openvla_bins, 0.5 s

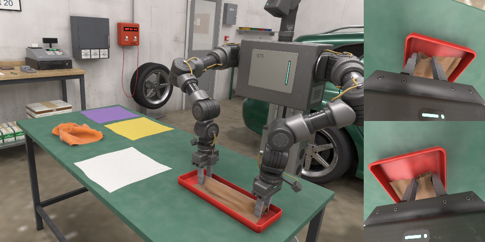R 92 234 1136, 0 97 26, 72 -18 67, 38. L 270 302 957, -10 93 36, -72 18 -67, 38. Base. Camera 1389, 5 -95 -31

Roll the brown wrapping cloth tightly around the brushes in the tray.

128 128 128 128 128 128 66 128 128 128 128 128 128 65 128 128 128
